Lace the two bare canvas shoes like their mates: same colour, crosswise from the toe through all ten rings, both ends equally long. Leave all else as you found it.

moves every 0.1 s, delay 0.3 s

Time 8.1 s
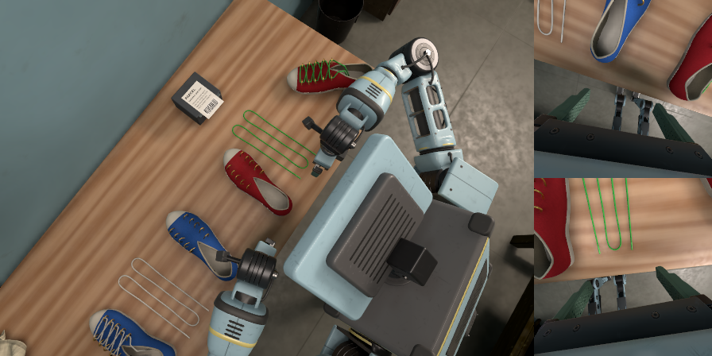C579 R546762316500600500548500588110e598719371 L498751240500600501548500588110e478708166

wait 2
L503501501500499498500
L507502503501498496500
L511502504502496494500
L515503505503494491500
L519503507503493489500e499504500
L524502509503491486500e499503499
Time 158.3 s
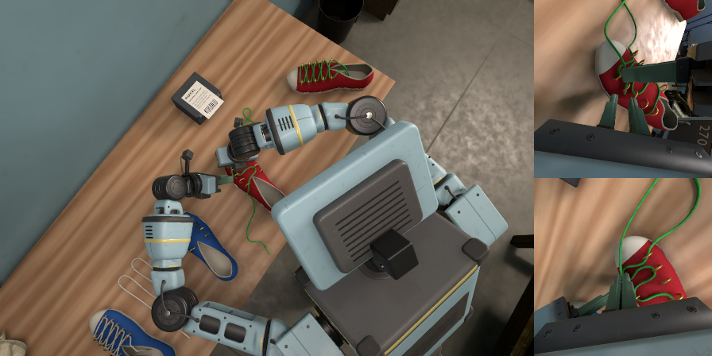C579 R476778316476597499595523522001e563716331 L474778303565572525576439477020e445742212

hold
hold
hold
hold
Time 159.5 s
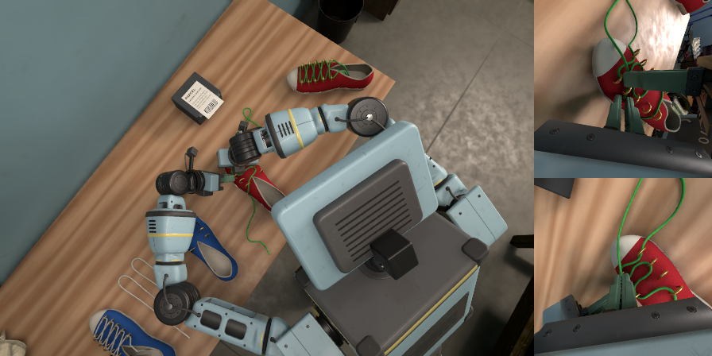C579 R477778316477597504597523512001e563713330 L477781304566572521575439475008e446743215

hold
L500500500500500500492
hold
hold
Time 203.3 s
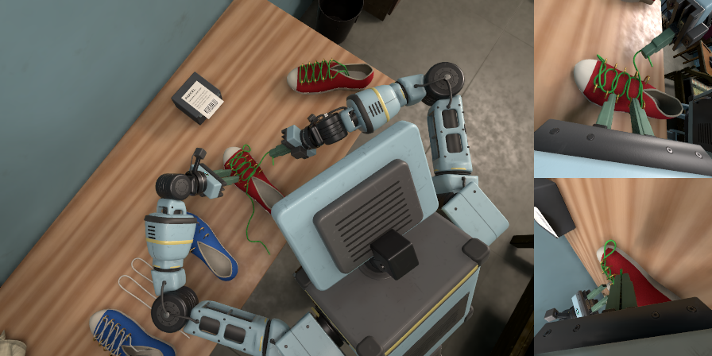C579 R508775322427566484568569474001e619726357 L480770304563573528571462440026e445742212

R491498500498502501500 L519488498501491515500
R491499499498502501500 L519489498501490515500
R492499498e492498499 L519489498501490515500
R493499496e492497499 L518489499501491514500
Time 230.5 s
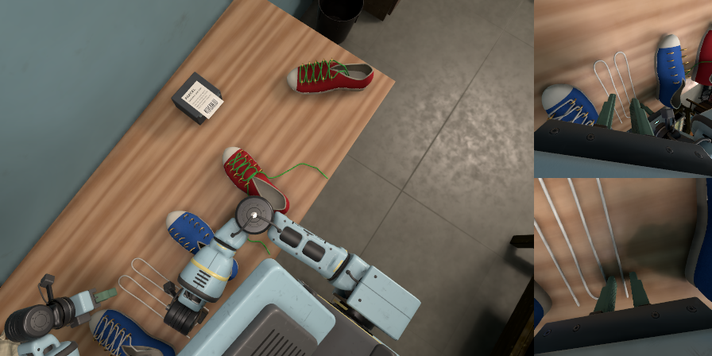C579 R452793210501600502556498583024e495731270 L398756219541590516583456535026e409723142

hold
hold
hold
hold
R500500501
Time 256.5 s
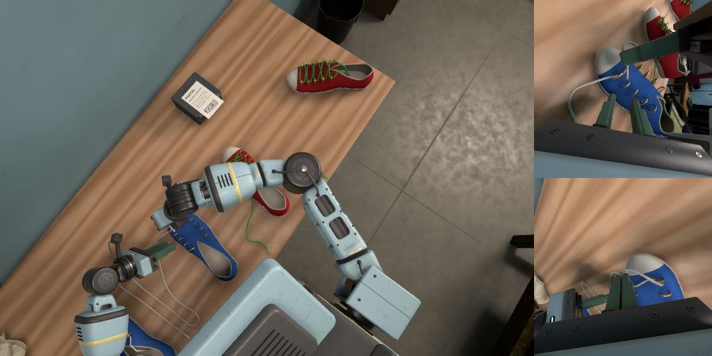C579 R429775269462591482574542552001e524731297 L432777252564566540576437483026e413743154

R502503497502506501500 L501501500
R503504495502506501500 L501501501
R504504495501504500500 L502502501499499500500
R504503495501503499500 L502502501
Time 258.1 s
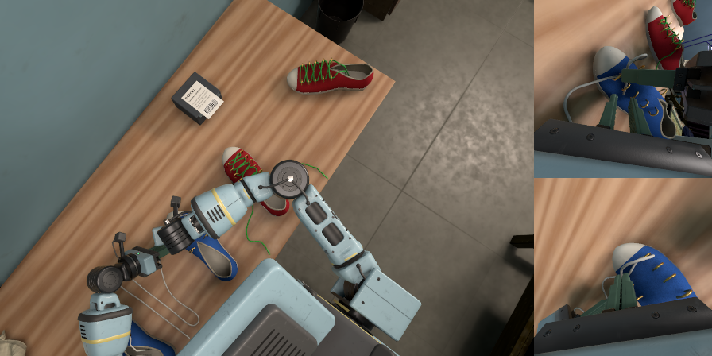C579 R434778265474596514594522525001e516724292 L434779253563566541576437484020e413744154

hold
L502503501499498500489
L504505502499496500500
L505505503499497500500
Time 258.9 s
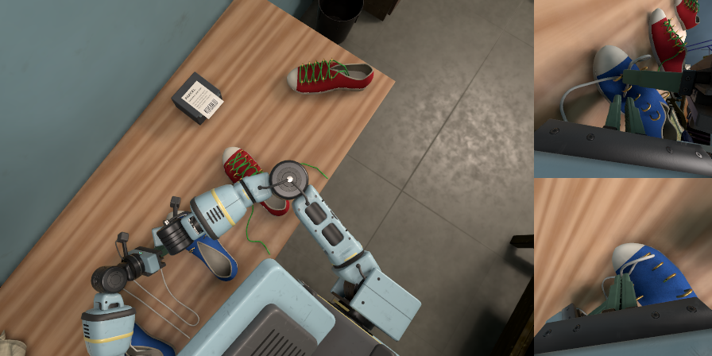C579 R434778265475596514594521525001e516724291 L436780254561567543577437489009e413745153

L501500501
hold
L500500500500500500491
hold
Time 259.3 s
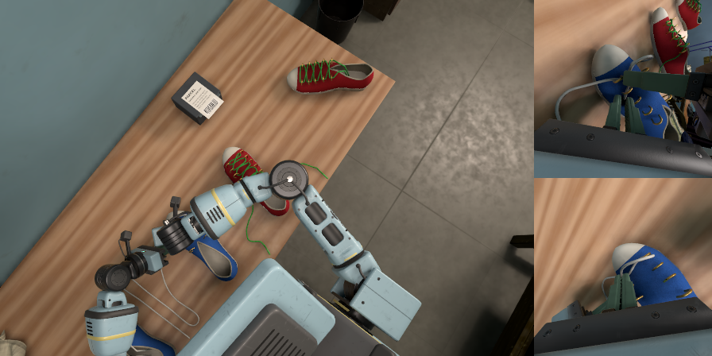C579 R434778265475596514594521525001e516724291 L437782255561567543577437489009e414745154

hold
hold
hold
hold
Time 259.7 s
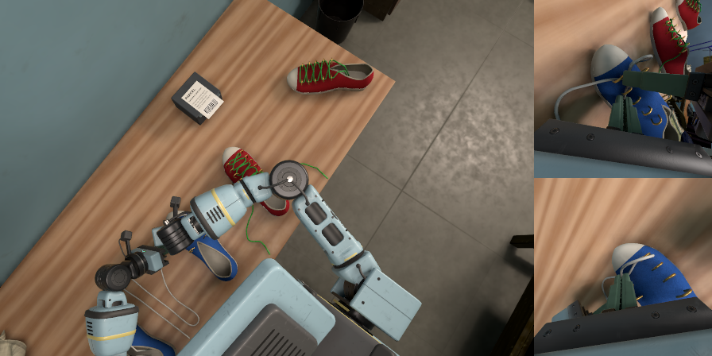C579 R434778265475596514594521525001e516724291 L437782255561567543577437489003e414745154

R500500500500500500510
R500500500500500500507
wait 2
R501497500
R503491499499500500500
R505489500497497500500
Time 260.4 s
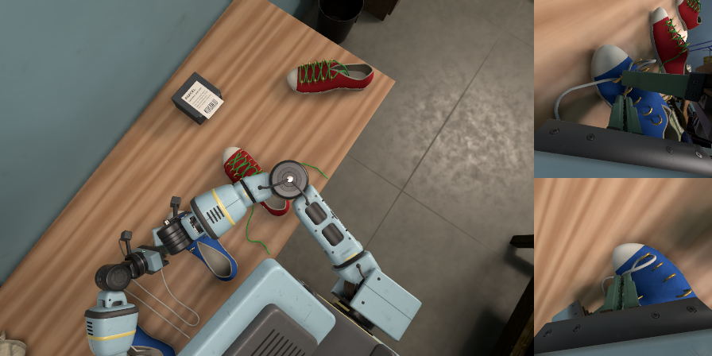C579 R434778265475596514594521525006e516724291 L437782255561567543577437489003e414745154

R508493504494493501500
R511498506492489501500
R512500508490487501500
R512498508489487502521
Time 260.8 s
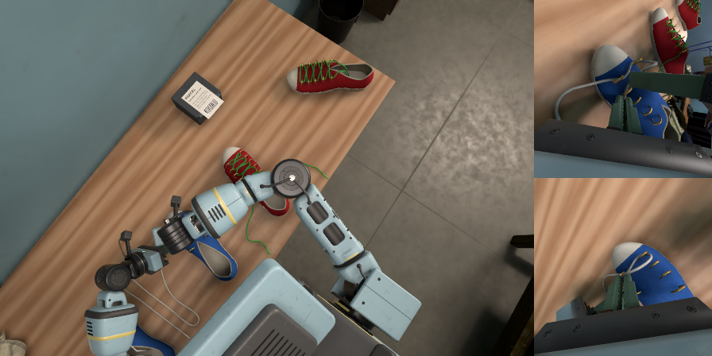C579 R435775265474596512594522526006e517723292 L437782255561567543577437489003e414745154

R513497508489487501500
R513497508490487501500e518507509
R512500508490487501500e515508507
R511503507490487501500e514510506
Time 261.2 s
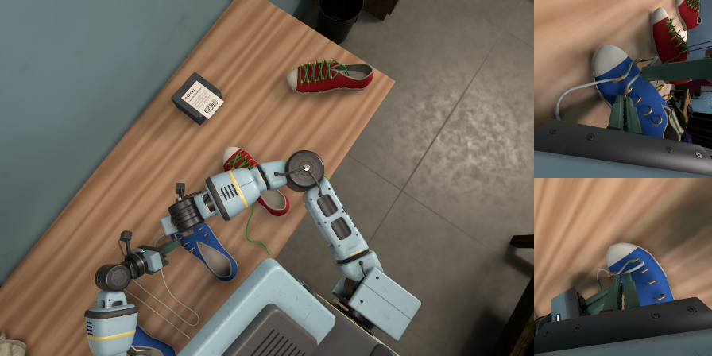C579 R440775268472596493587529539010e527727298 L437782255561567543577437489003e414745154

R510506506491489501500
R507507504493492501500
R503509501496495500500
R500511498498497500500
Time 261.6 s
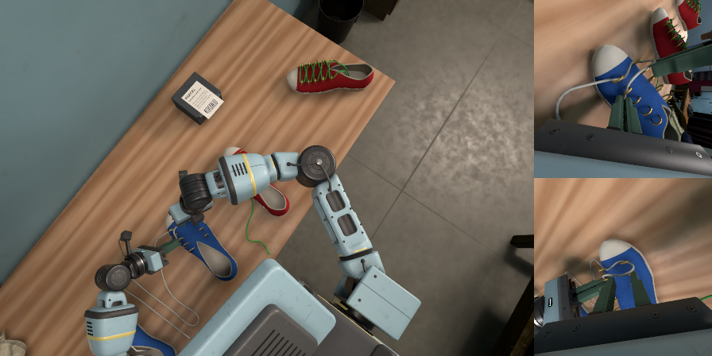C579 R445774270474593474579536550027e534731302 L437782255561567543577437489003e414745154

R498510496
R498507497
hold
hold
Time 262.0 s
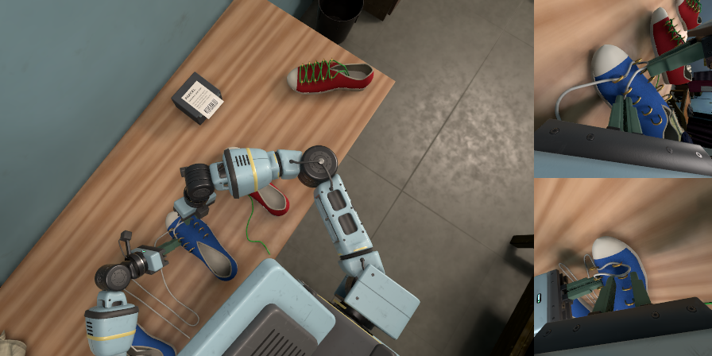C579 R447778271477590463573541555027e535735302 L437782255561567543577437489003e414745154

R500500500500500500490
R500500500500500500490
R500500500500500500491
R500500500500500500491
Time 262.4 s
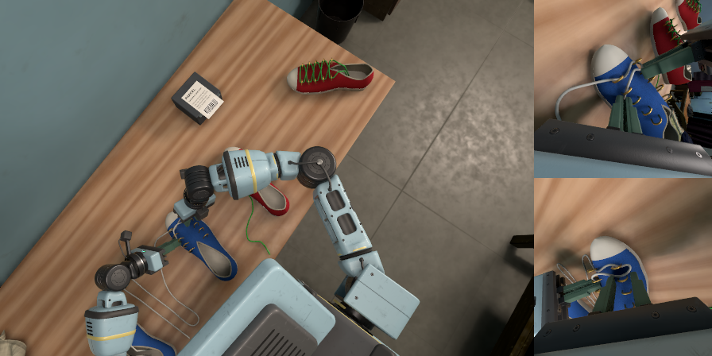C579 R447780270477590463573542555027e535736302 L437782255561567543577437489003e414745154

R501500500500500499491
L498501498498501500500
L498502495496503499500
L499502492493506498500
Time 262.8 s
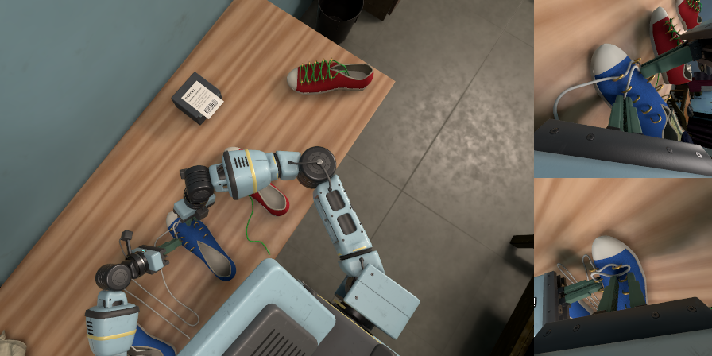C579 R447780270476590463572542555017e535736302 L437782255561567543577437489003e414745154

L500501489490508497500
L501497488488507496500
L502494486488505494500e504491511
L502490485489500491500
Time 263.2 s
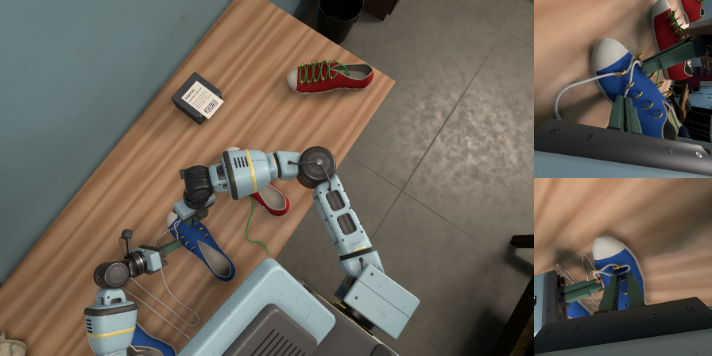C579 R447780270477590462573541555016e535736302 L437782253564568535575435489002e415745157

L502487484490495489500
L504488484490493488500
L506490485489493488500
L508491486490493488500
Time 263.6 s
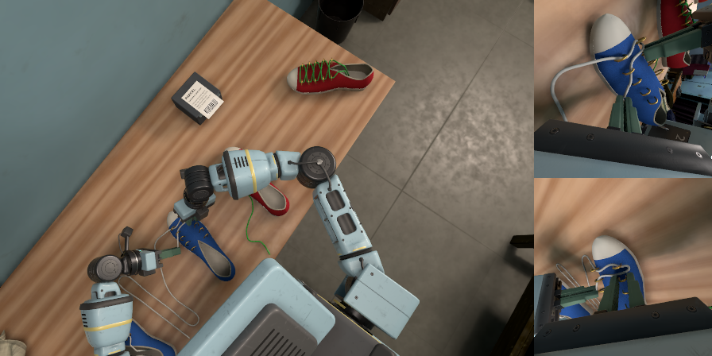C579 R447780271477590463573541555016e535736302 L438780247573566519568427496002e416742161

L507492486491493489500
L506493488492494490500
L505495491493495492500
L504496494495497495500e498500492
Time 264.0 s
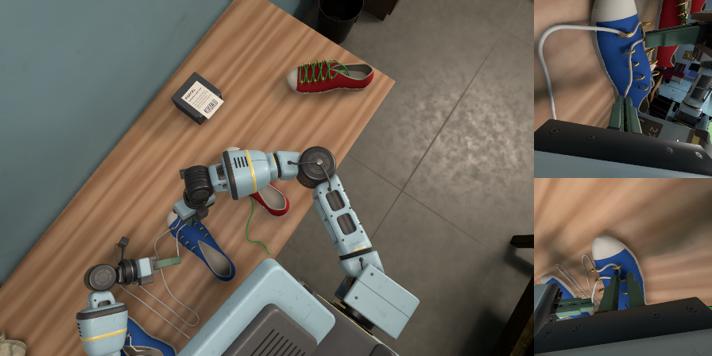C579 R447780270477590463573541555016e535736302 L440775241580557518555418514002e414744155

R500499500500500501511 L502497496498498497500e498498494
L501499498499499499500
hold
hold
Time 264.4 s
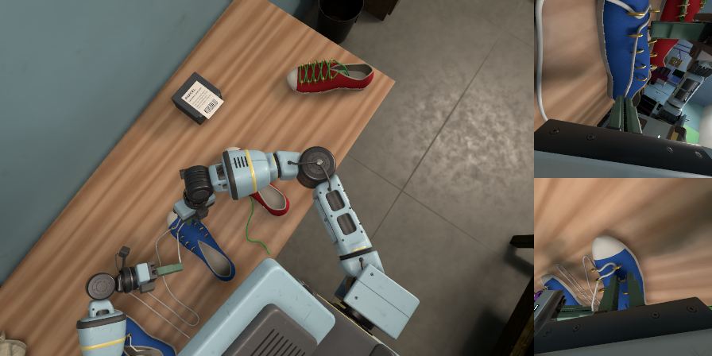C579 R447780270477590463573541555016e535736302 L442772236586547519541414528002e412745150

R500499501
R502493502
R502484502500502500494
R498477491499509499500
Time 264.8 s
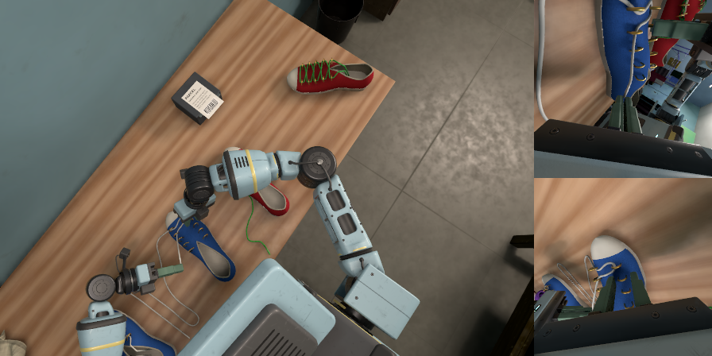C579 R447780270477590463573542555027e535736302 L443772235586547519540413530002e412745149

R494473478498515499500
R491478471498517500500
R491485470499518500500e493486497
R491493470498519500500e491488496
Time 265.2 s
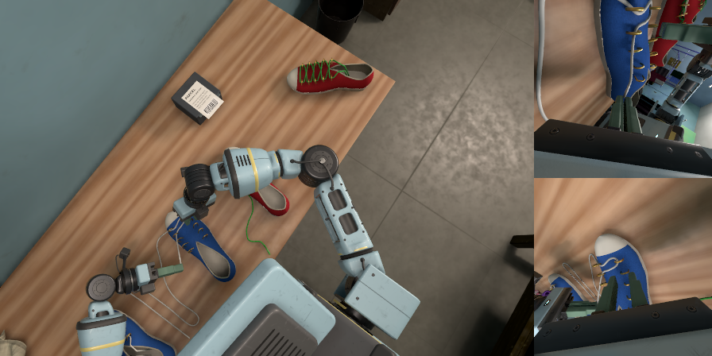C579 R447774270475590464576542550021e536733303 L443772235586547519540413530002e412745149

R491499470498518500500e489493495
R492505474498516500497e488495494
R493508479498513500500
R494509487499508500500
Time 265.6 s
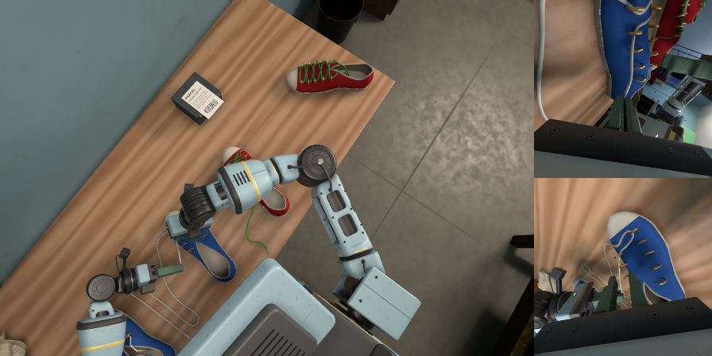C579 R443767257465589470587542526021e532728301 L443772235586547519540413530002e412745149

R496511494 L500501500
R498506498
hold
R500499500
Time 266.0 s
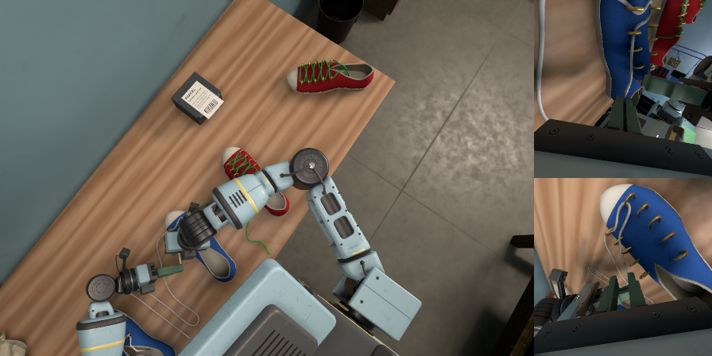C579 R440770248460589476590543508018e528727299 L443772235586547519540413530002e412745149

hold
hold
hold
R500505500500499500496
R499509499501497500500
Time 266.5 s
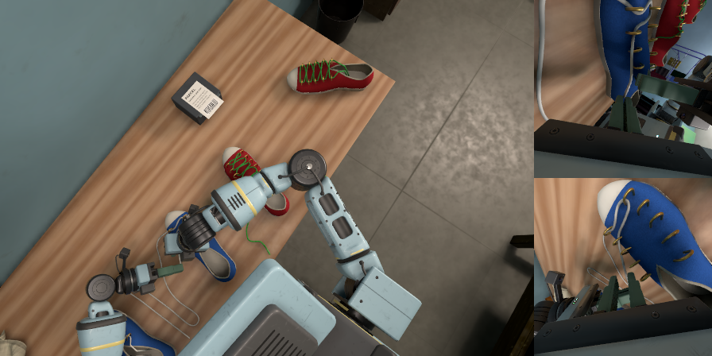C579 R440771247460589476590543508018e527728299 L443772235586547519540413530002e412745149

R499510499501496500500
R500509499501497500500
hold
hold
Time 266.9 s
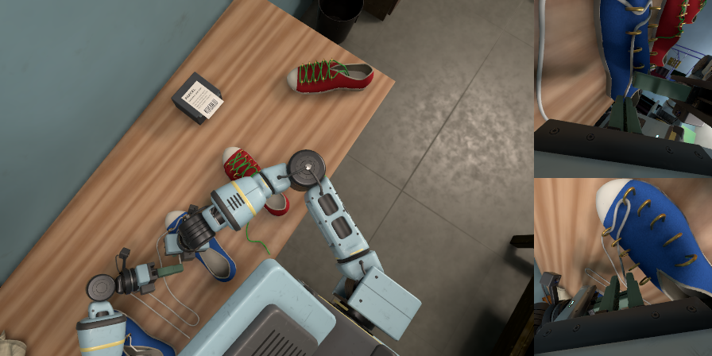C579 R439774247461589476590543511014e527729298 L442772235586547519540413530002e412745149

R500502500500500500487
hold
R500500500
hold
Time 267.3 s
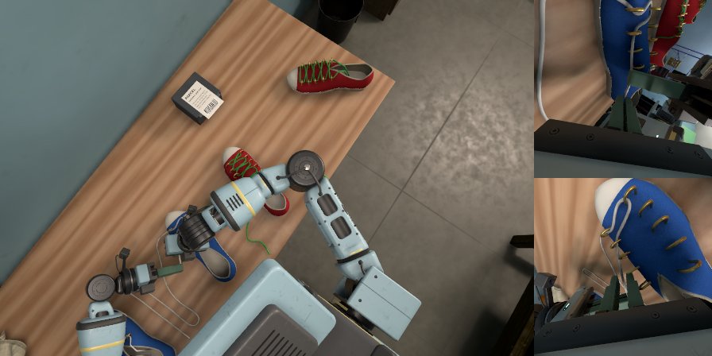C579 R439775247461589476590543513013e526730298 L442772235586547519540413530002e412745149

hold
hold
L500500500500500500510
L500500500500500500508
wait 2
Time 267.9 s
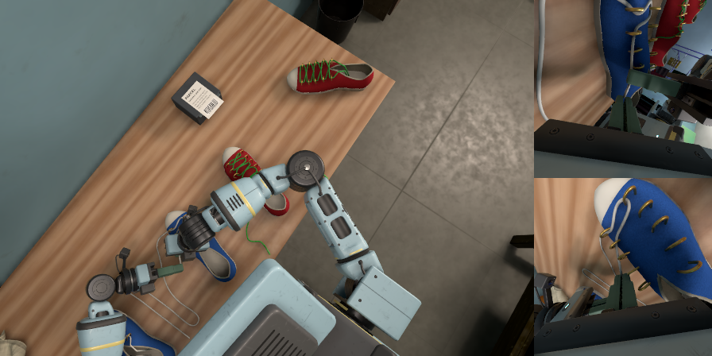C579 R439776247461589476590543513002e526730298 L443772235586547519540413530002e412745149

L496498499
L490495498
R499498502 L487494500502501501500
R498493506498501501500 L487496503506504504500
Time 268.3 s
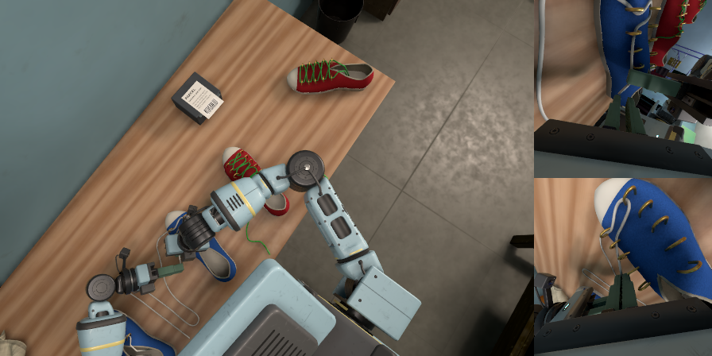C579 R439776247461589476589543513002e526730298 L443772235586547519540413530010e412745149

R498488513496504502500 L490498507510506507500
R499485521494507503500 L494501511512507509500
R501487523492508503500 L496503512512508509500
R504493522493507503500 L495503512513508509500
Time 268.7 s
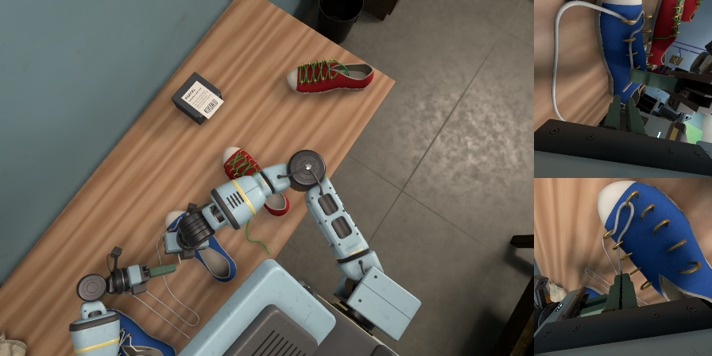C579 R439774248460588474589544511002e527730299 L437770236585549519545413522010e412743151

R505498517495505503500 L495503513513507509500
R504499510496503502500 L496503513513507509500
R502499505 L496503512513508510500
L495503512513508510500e503494508
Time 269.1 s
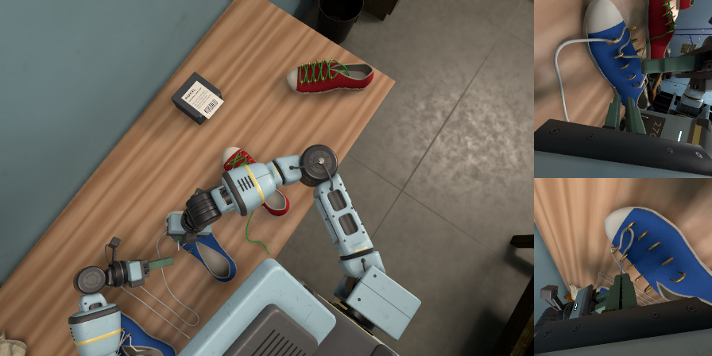C579 R440769258453583470588548497002e535731302 L435771241580556520558418499010e414742156

Re499496500 L495503512513507509500
R500500500 L496503512513507509500
L496502513513508509500
L495502513513508509500
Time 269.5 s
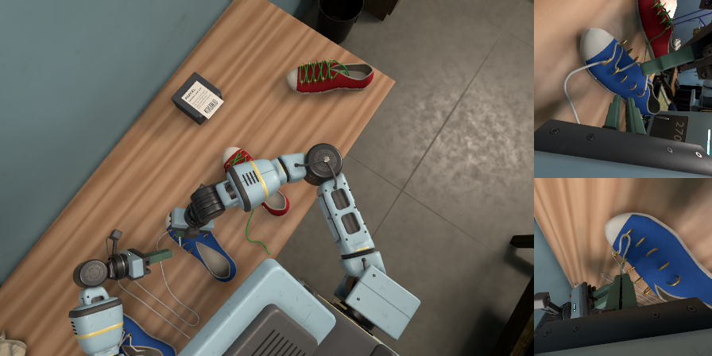C579 R440769260452582469587549494002e538733303 L433772247574563523567430476010e416741160

L495503512513507509500
L495504512513507510500
L496503512513508510500
L496503512512508509500
